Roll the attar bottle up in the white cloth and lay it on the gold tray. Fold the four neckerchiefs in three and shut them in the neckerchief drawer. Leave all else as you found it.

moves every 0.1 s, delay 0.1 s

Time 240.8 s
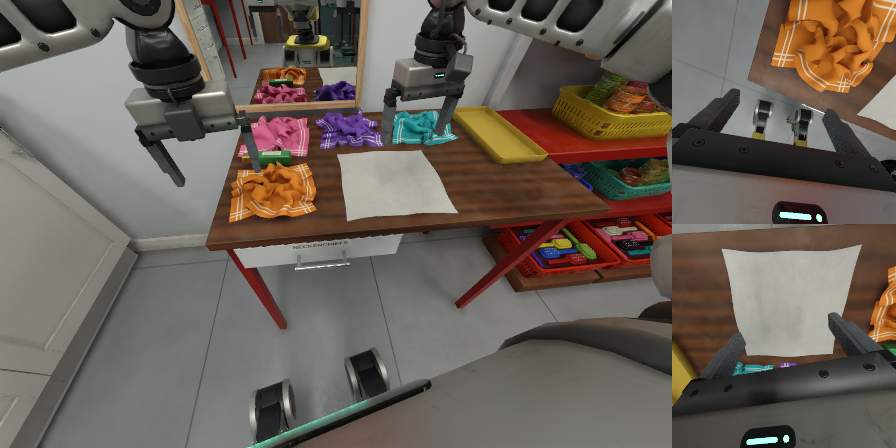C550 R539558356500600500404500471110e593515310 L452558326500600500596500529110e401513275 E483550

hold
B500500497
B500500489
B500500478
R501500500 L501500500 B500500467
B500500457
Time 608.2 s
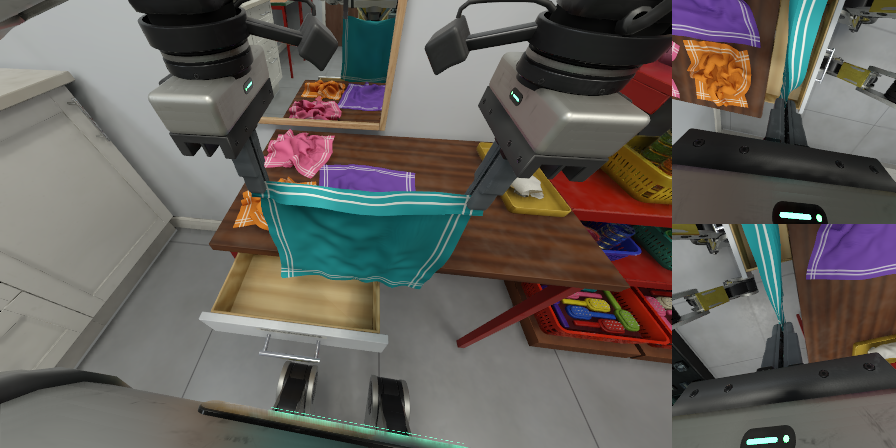C550 R538547298501600504512496599002e602489269 L473547306501600504488504401002e401512300 E508550

R470508505499500501500 L470508506498500500500
R471508505498500501500 L472508506
R473508506 L473508505499500501500
R475508505499500500500 L475507505499500501500e481505481
R477507505499500500500 L477507505
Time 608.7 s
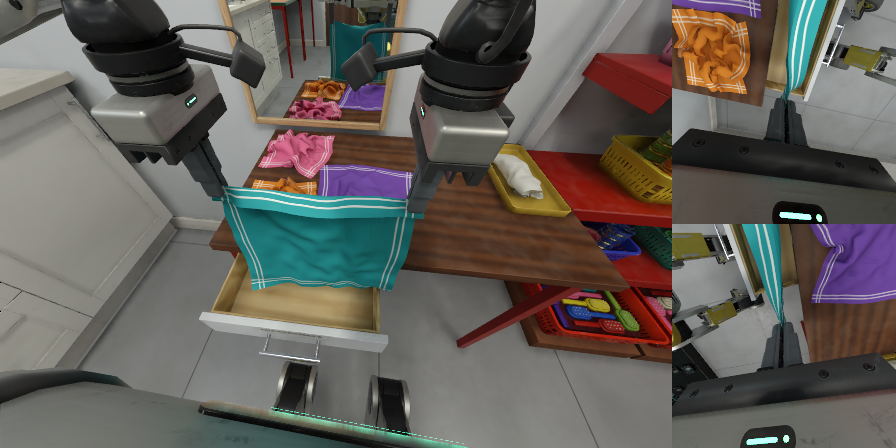C550 R524551301500600501512498599002e592489278 L459551308500600502488502401002e391517292 E508550

R480506504 L480506504499499500500
R484505503499500501500 L483505503
R491502502 L490502502
R497500501
R500500500
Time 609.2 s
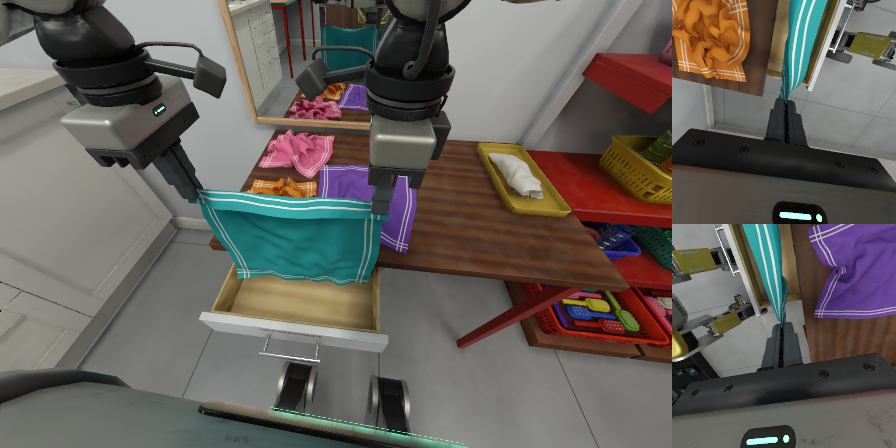C550 R514553303500600500512500599002e583489283 L449553310500600500489500401002e385520284 E508550

hold
hold
hold
hold
hold
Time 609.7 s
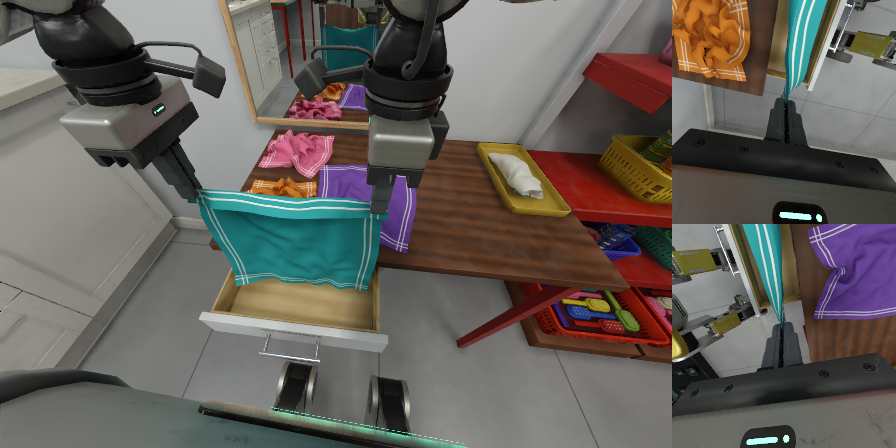C550 R514553303500600500512500599002e583489283 L449553310500600500489500401002e385520285 E508550

hold
hold
hold
hold
hold
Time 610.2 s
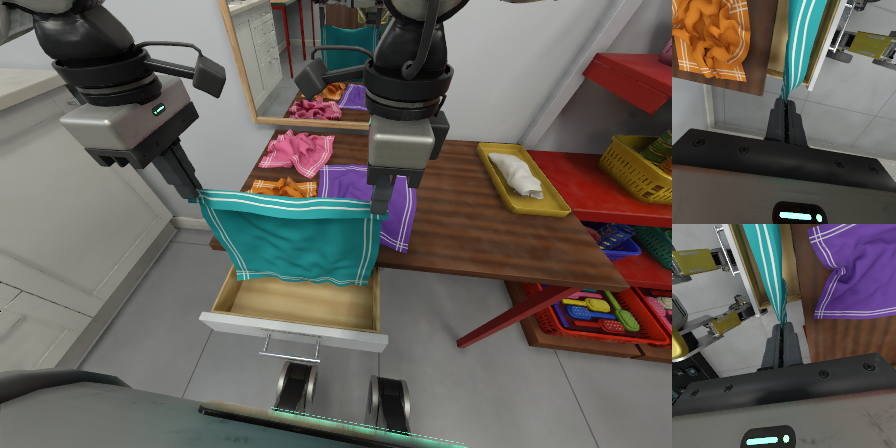C550 R514553303500600500512500599002e583489283 L449553310500600500489500401002e385520285 E508550

hold
hold
hold
hold
hold
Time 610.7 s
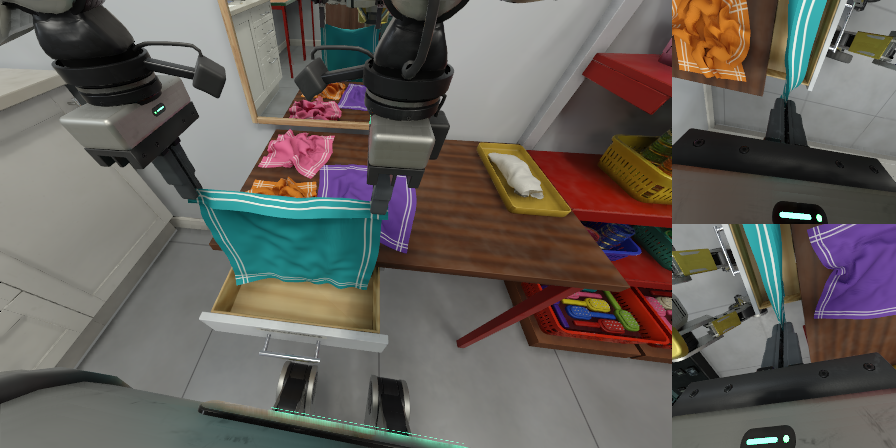C550 R514553303500600500512500599002e583489283 L449553310500600500489500401002e385520285 E508550

hold
hold
hold
hold
hold
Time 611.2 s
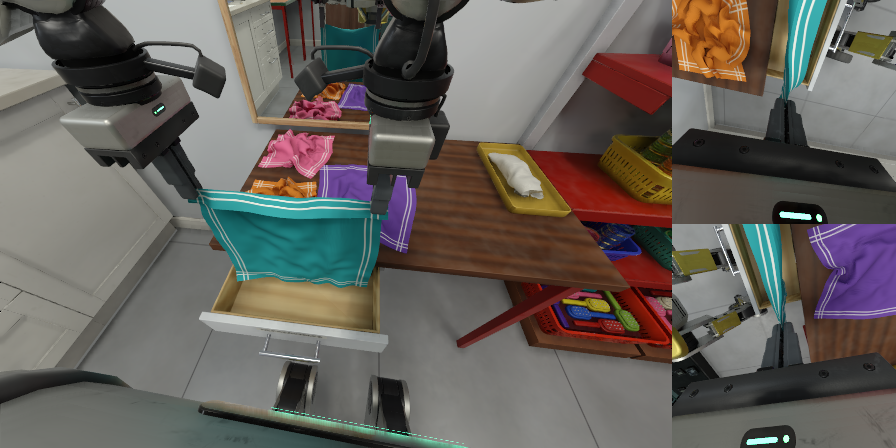C550 R514553303500600500512500599002e583489283 L449553310500600500489500401002e385520285 E508550

hold
R501506503e498500501 L500506503
R501512507e498502503 L499512507
R501516509 L499517510
R501517509 L500517510
R502516510 L500516509
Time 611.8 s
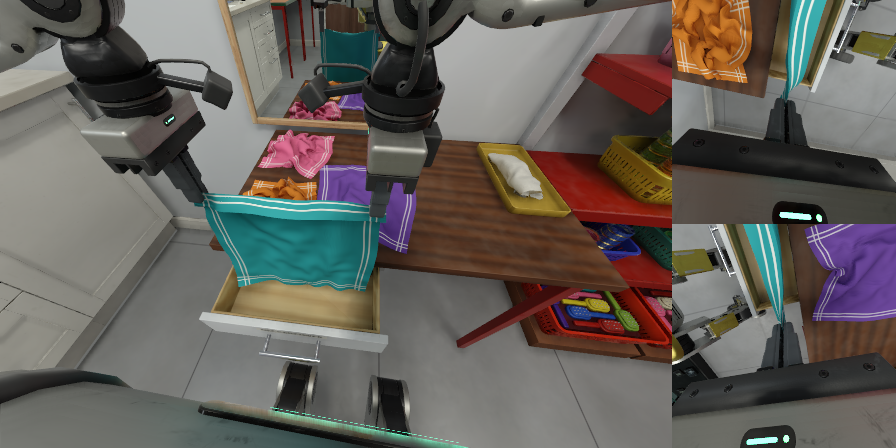C550 R515559305500600500512500599002e583492285 L449559313500600500489500401002e385522285 E508550

R501514509 L500514509
R501512509 L501511510500500500500
R501510509 L501510509
R501509509 L501509509
R501508508 L501508508
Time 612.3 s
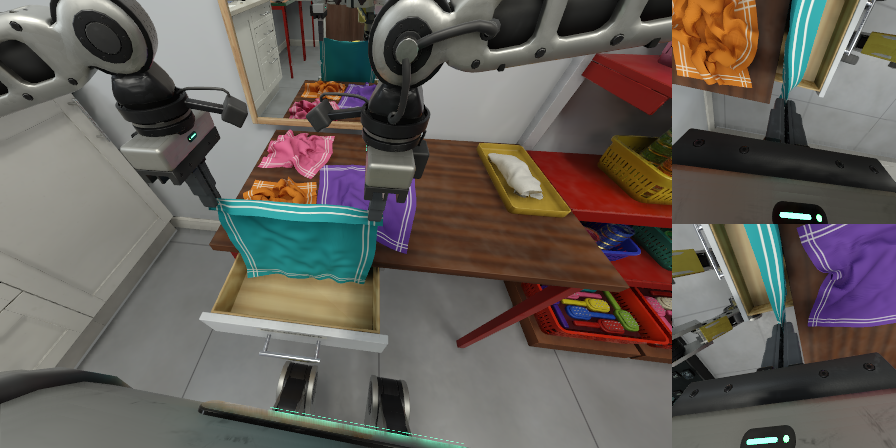C550 R515565310500600500512500599002e582495287 L449565318500600500489500401002e386524286 E508550

R501508506 L501508507
R501508505 L501508505
R500508502 L500508502
R500508499 L500508499
R500508497 L499508496
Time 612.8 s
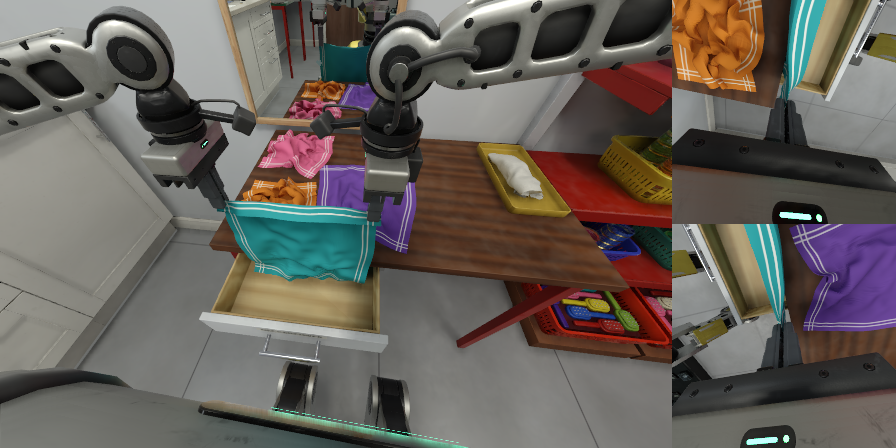C550 R516570313500600500512500599002e582498289 L449570321500600500489500401002e386526287 E508550

R500508496 L499508495
R499508494 L499508494499500500500
R499508491498500500500 L500508492498500500500
R499508489497500500500 L499508489497500500500
R499508488496500500500 L498508487496500501500
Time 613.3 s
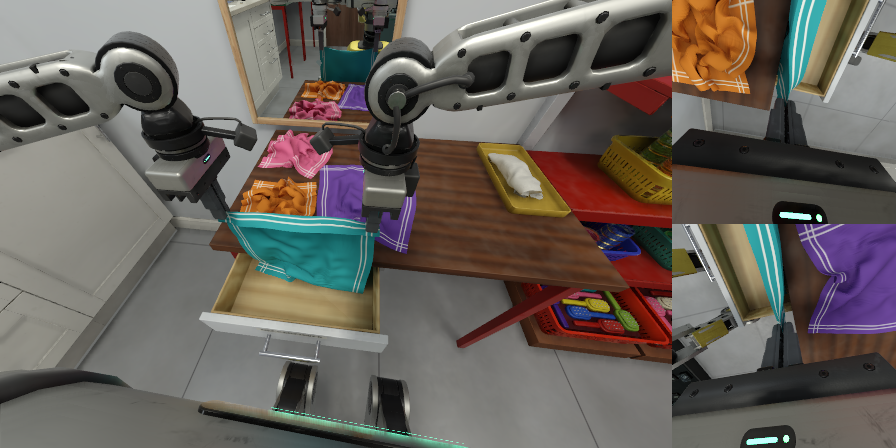C550 R515574309500600498512502599002e582500289 L449574317500600498489498401002e385527286 E508550

R498509487495500501500 L498508487495500501500
R498509487495500501500 L499509487495500501500
R499510487495500500500 L499510487495500500500
R499511487495500500500 L498511487495500500500
R498512486495500501500 L498513487495500500500
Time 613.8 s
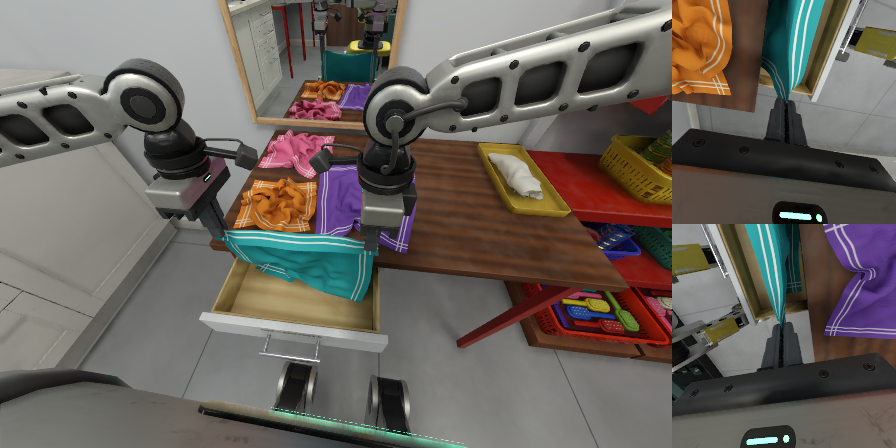C550 R515579303499600491512509599002e582502291 L448579311499600491489491401002e384529285 E508550

R498513486495500501500e499505502 L499513486495500501500
R499514486495500501500 L499513486495500501500
R498513487495500501500 L498513486495500501500
R498513487495500500500 L498513487495500500500
R498513487495500500500 L499513488495500500500
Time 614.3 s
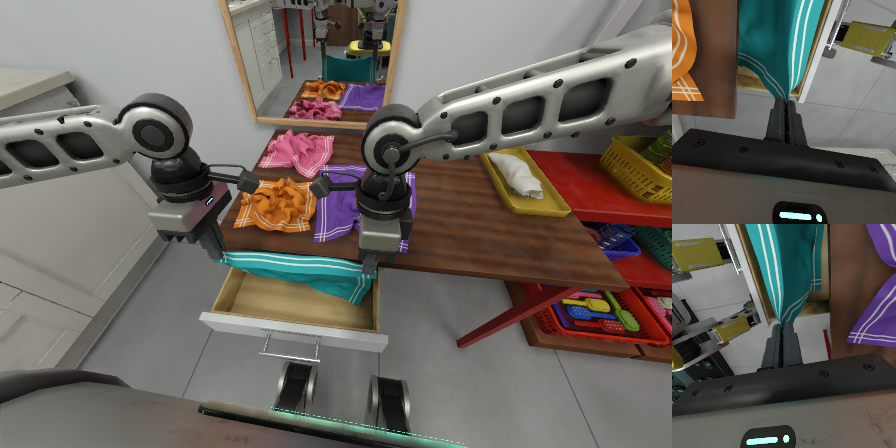C550 R514586295497598481512519597002e581507292 L447586303498598481489481402002e383531283 E508550

R499512488495500501500 L499512489495500500500
R499511490496500501500 L499511489496500501500
R499510491496500500500 L499509490496500501500
R499508492497500500500 L499508492497500500500
L500505496498500500500
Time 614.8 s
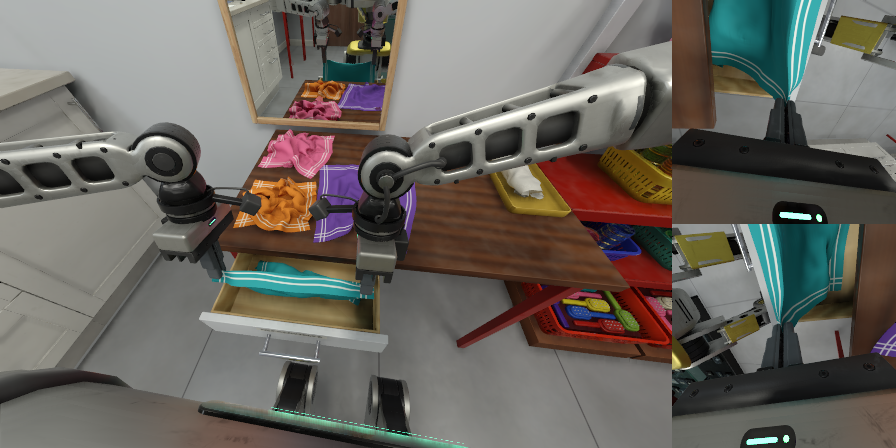C550 R513592290497597474511526596002e580511294 L447591298497597474489474404002e383533282 E508550

R500501499
R500500500
hold
hold
hold
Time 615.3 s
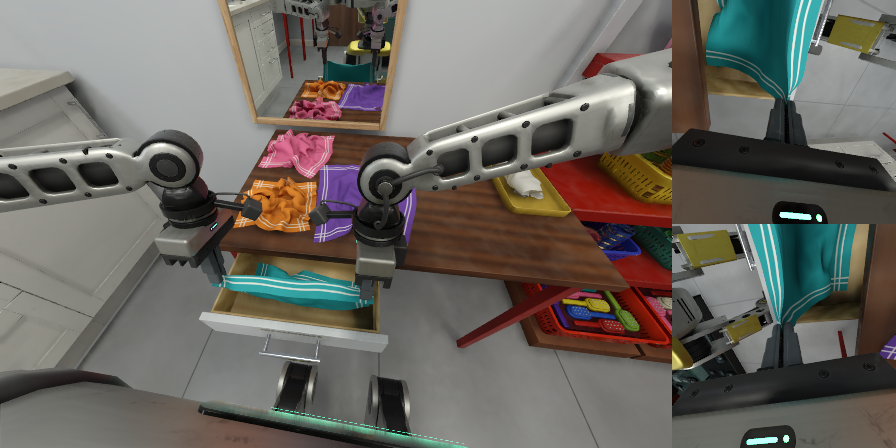C550 R513593289497596473511527595002e580512294 L447593297497596472489472405002e383534282 E508550

hold
hold
hold
hold
hold
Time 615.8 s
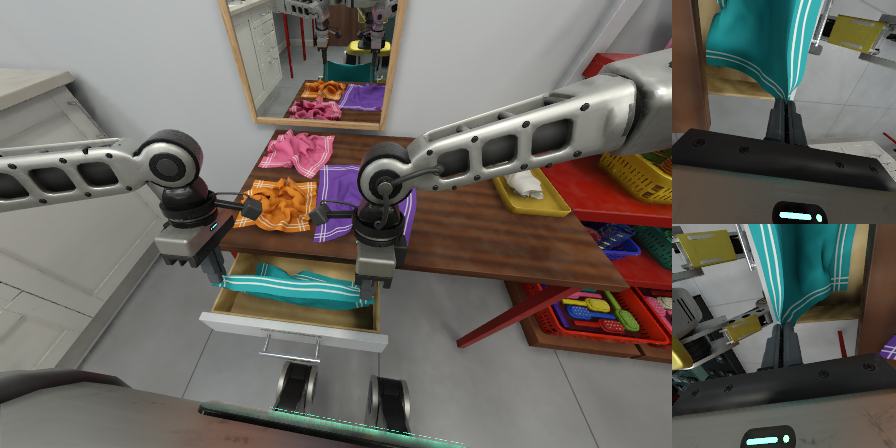C550 R513593289497596473511527596002e580512294 L447593297497596473489472405002e383534282 E508550

R500499501 L500499500
R501493504502500500500 L500493503502500500500e499492500
R501486507504500500500 L500486507505500499500e498490498
R501480509506500499500 L501480510506500499500
R501478511507500499500 L501478511507500499500
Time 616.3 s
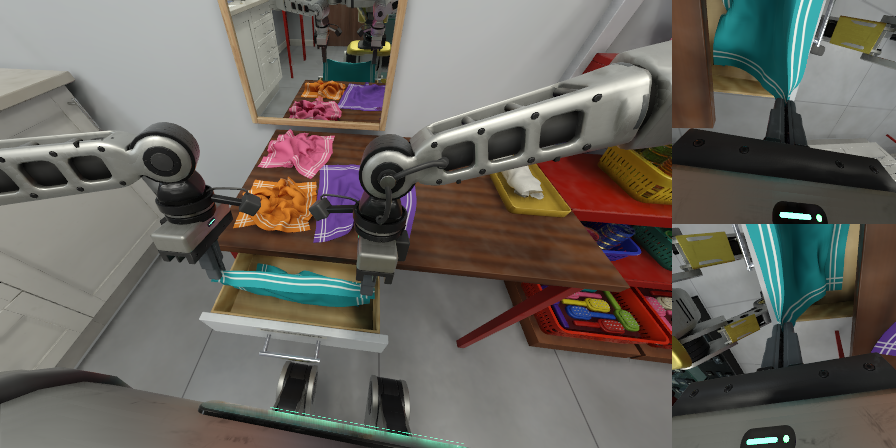C550 R513590290497597476512524596002e581510293 L447590298497597476489476404002e383531282 E508550

R501478512507500499500 L501478512507500499500
R501478512507500499500 L501478512507500499500
R502480513506500499500 L502480513506500500500
R502482514505500499500 L502482514505500500500
R502484515505500499500 L502484515504500500500
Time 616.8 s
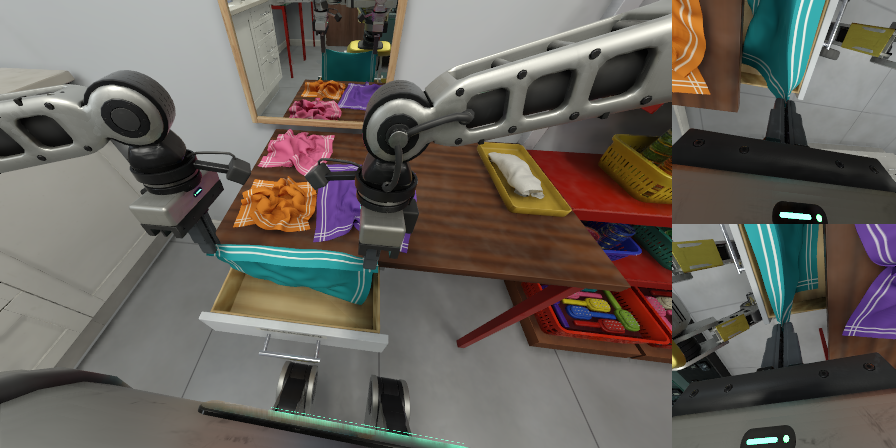C550 R514577298499599489512511599002e582500290 L448577305499599489489489401002e383527282 E508550

R502485515505500499500e500489496 L501485516504500499500
R502486516504500500500e500490496 L502486516504500499500
R503486517503500500500 L501486517504500500500
R503488516503500500500 L501488517504500500500
R502488516503500500500 L502489516504500500500
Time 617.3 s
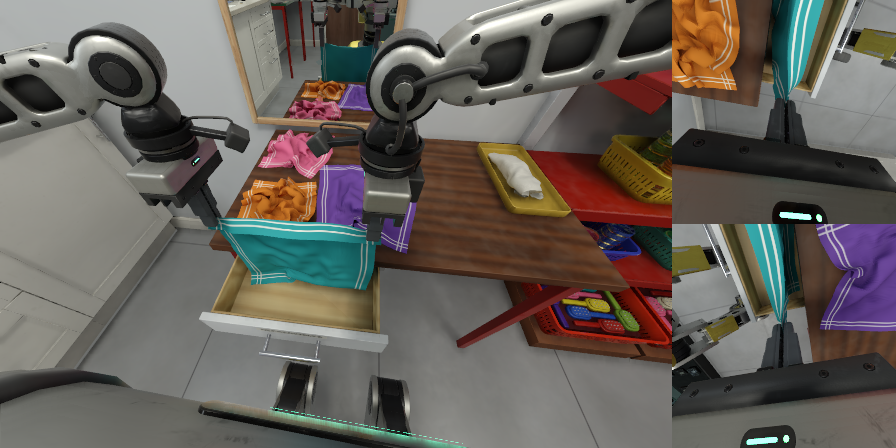C550 R515569306499600496512504599002e582497288 L448569314499600496489496401002e385525285 E508550

R501490514503500499500 L501490513503500500500
R502492511503500499500 L501491511502500500500
R501495506
L500499502
hold
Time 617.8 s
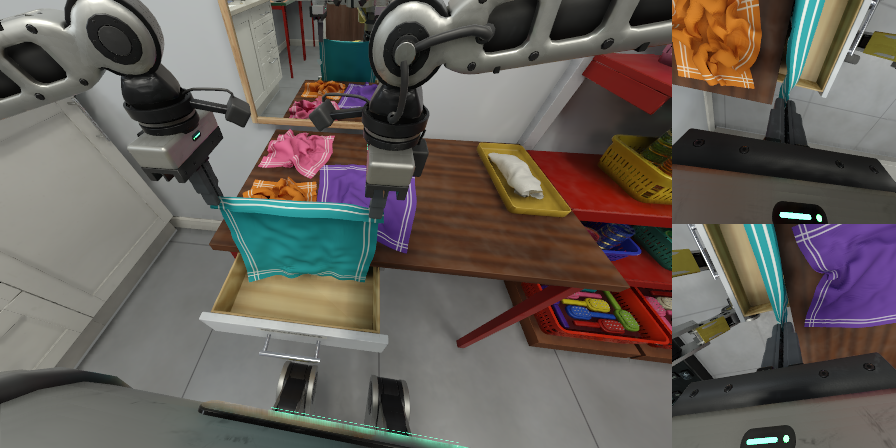C550 R516565311500600500512500599002e582495287 L449565319500600500489499401002e386524287 E508550

L500500500
hold
hold
hold
hold
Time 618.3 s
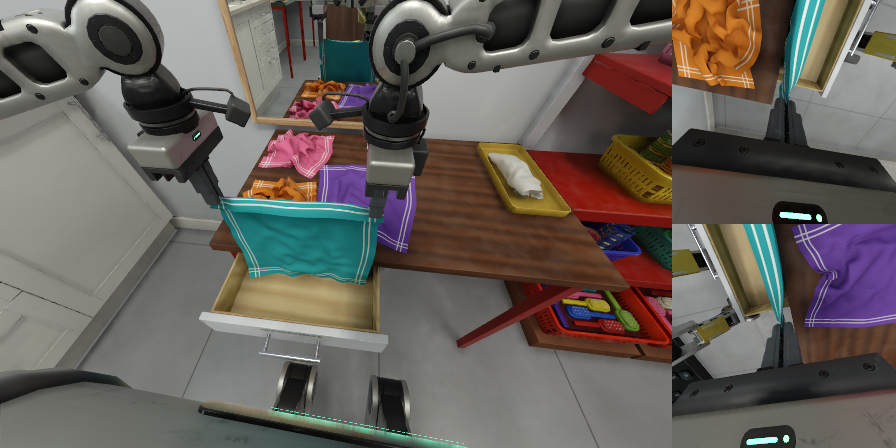C550 R516565311500600500512500599002e582495287 L449565319500600500489500401002e386524287 E508550

hold
hold
hold
hold
hold
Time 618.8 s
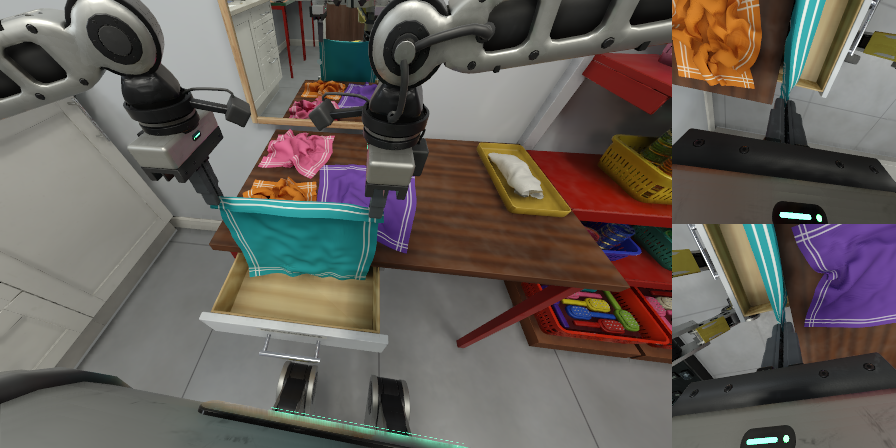C550 R516565311500600500512500599002e582495287 L449565319500600500489500401002e386524287 E508550

hold
hold
hold
hold
hold
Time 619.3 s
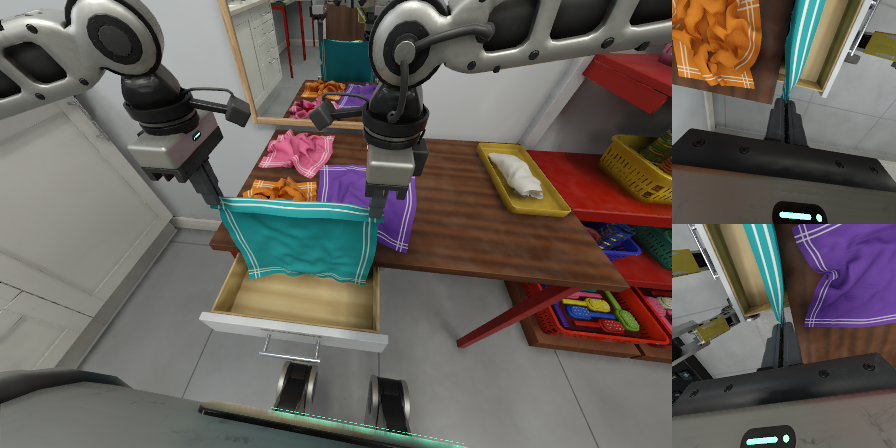C550 R516565311500600500512500599002e582495287 L449565319500600500489500401002e386524287 E508550

hold
hold
hold
hold
hold
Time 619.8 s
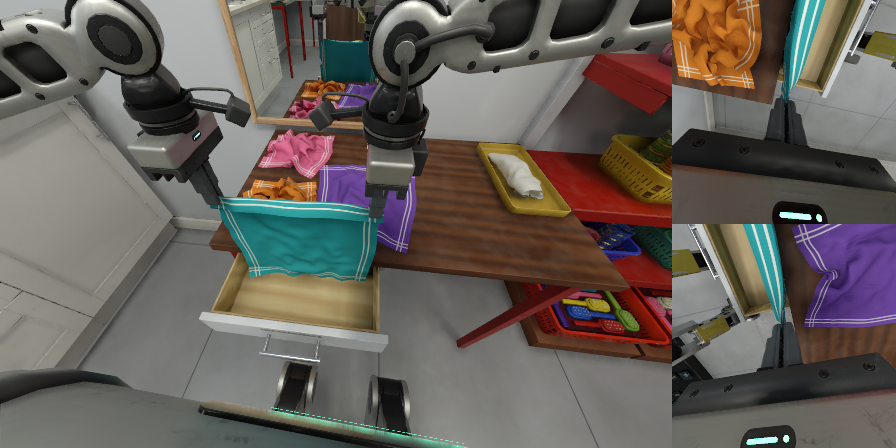C550 R516565311500600500512500599002e582495287 L449565319500600500489500401002e386524287 E508550

hold
hold
hold
hold
hold
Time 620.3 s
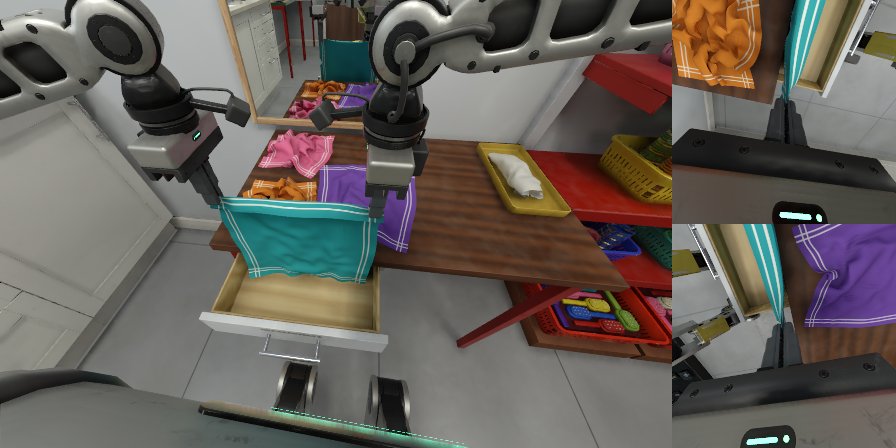C550 R516565311500600500512500599002e582495287 L449565319500600500489500401002e386524287 E508550

hold
hold
hold
hold
hold
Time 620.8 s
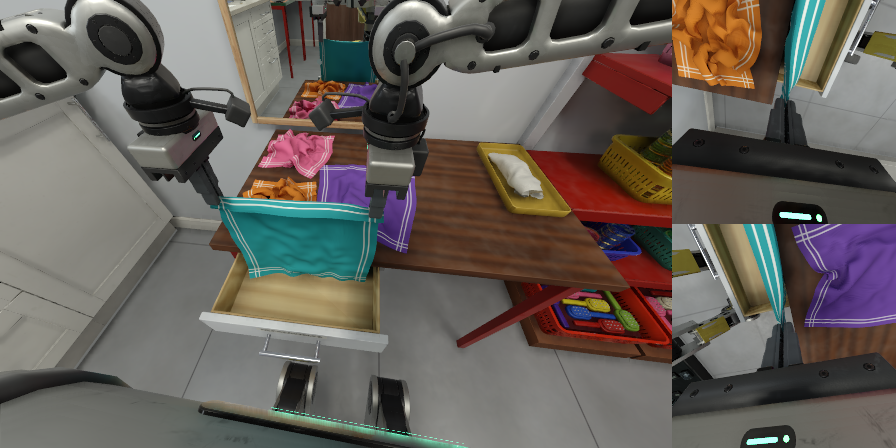C550 R516565311500600500512500599002e582495287 L449565319500600500489500401002e386524287 E508550

hold
hold
R500505501 L500505501
R500510502 L500509503
R500512503 L500511503
R500510502 L500511501
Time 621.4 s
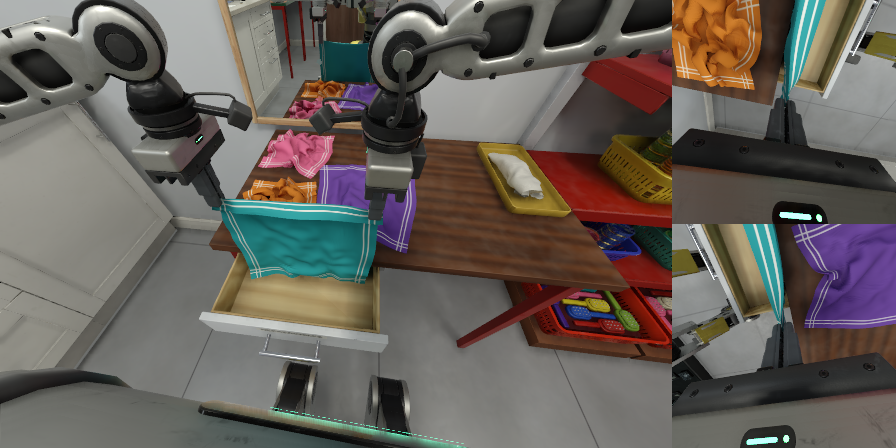C550 R516568312500600500512500599002e582497288 L449568320500600499489499401002e386525287 E508550

R500508497 L500509497
R499507492 L499507493
R499507489 L499506489
R498507487499500500500 L499507486
R498508484496500501500 L498508484497500500500
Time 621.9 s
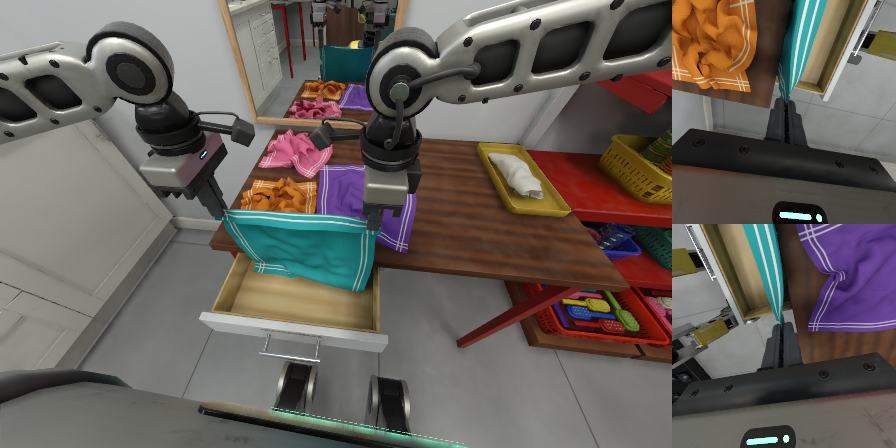C550 R515572309500600500512500599002e582498289 L449572317500600500489500401002e385526286 E508550

R498509483494500501500 L498509483494500500500
R498509483494500501500 L498509482493500501500
R498510482493500501500 L498510482493500501500
R498511482493500501500 L498511483493500501500
R498511484494500500500 L498512484493500500500
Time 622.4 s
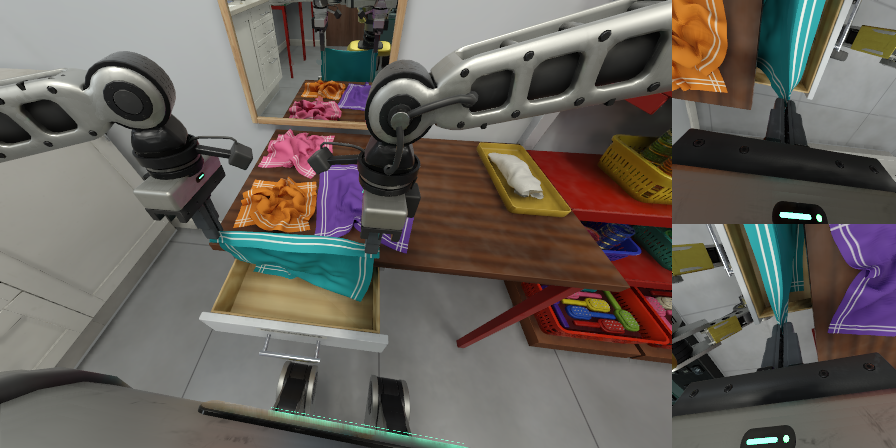C550 R514577299498599489512511599002e583502290 L448577307499599489489489401002e383528283 E508550

R498512485494500500500e497507504 L498512485494500500500
R498513485493500501500e499506503 L498513485494500501500
R499514485493500501500e500508503 L499513485494500501500
R499514486494500501500e499512504 L499514486494500501500
R499514489495500501500 L498514489495500500500
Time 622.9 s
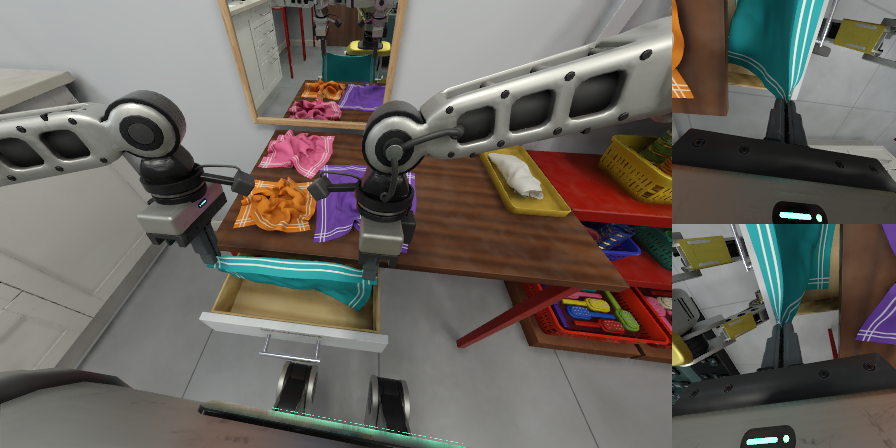C550 R513584291497597477512523597002e582507292 L447584299497597478489478403002e382531282 E508550

R499514491496500501500 L499514491496500500500
R499514495 L499514495497500500500
R499514498 L500514498
R500514502501500499500 L500514502501500500500
R501515504503500499500 L501515504504500500500
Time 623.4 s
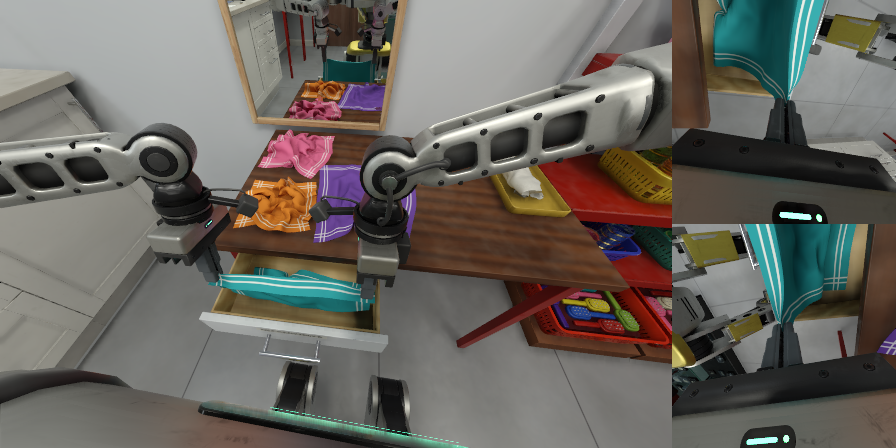C550 R513592288497596473512527596002e581512294 L446592296497596473489473404002e382533281 E508550

R501515506505500500500 L501515506505500500500
R501514507505500500500 L501514507505500499500
R501513509506500499500 L501513509506500499500
R501514511507500499500 L501513511507500499500
R501514513507500499500 L502514513507500499500
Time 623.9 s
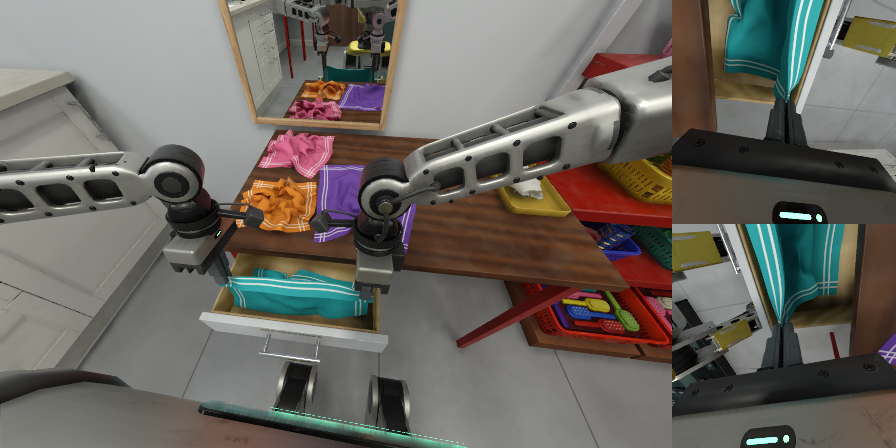C550 R514600292498598482512518598002e579514295 L447600300498598482489482402002e382535281 E508550

R502513515507500499500 L502513515508500499500
R502512515508500499500 L501513515508500499500
R502512515509500499500 L501512515509500499500e501500501
R501513514510500499500 L502512515509500499500
R501513514510500499500e492497502 L502512514510500499500
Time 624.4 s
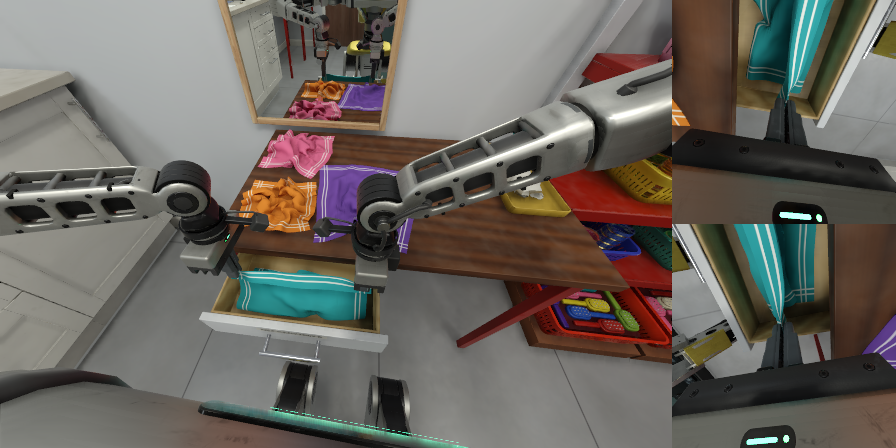C550 R514606299500600495512505599002e577514296 L447606307500600495488495401002e383537281 E508550

R502512514510500499500 L502513513510500499500
R502512514510500499500 L501513513510500499500
R501513513510500499500 L501513513511500499500
R501513512511500499500 L501512512511500499500
R501511510510500499500 L501510510509500499500
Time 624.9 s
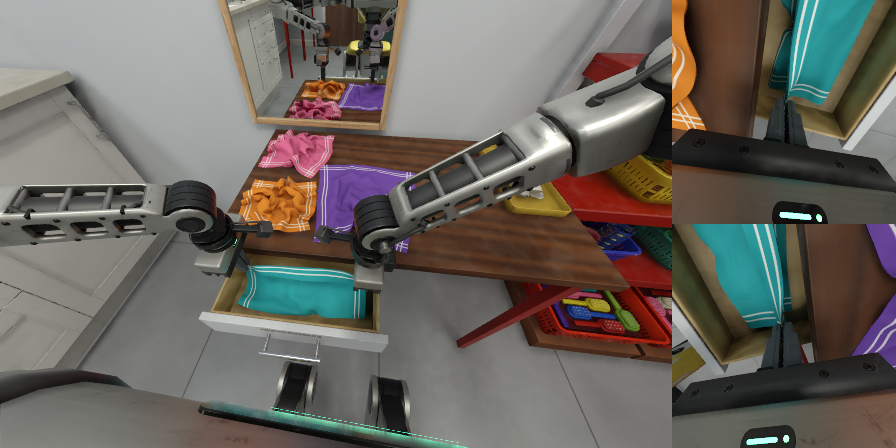C550 R515613306501599513512487598002e572515297 L448613314501599513489513402002e383539281 E508550

R501508508507500499500 L501509509507500499500
R501505505504500499500 L501505505505500499500
hold
hold
hold
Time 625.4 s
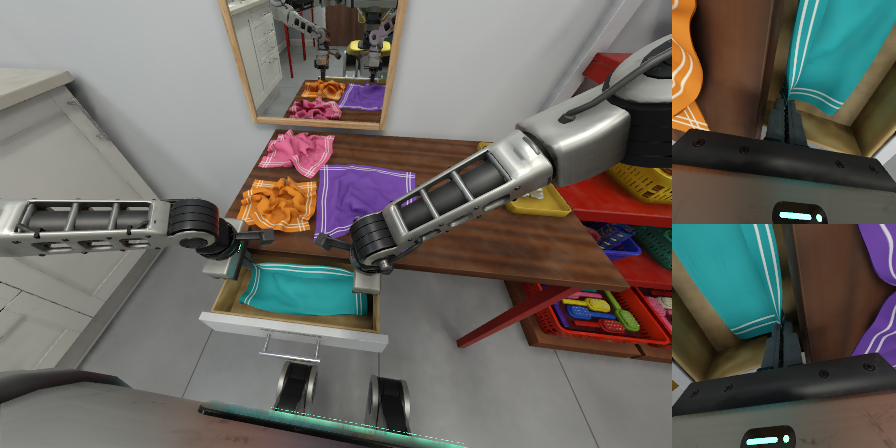C550 R515616310503597524512476596002e570517298 L449616318503597524489524404002e383541281 E508550

hold
hold
R500504501503500500500 L500505501502500500500
R500509501505500500500 L500510502504500500500
R500512501505500499500 L500512501505500499500
R500513501504500499500e499515502 L500512500504500499500
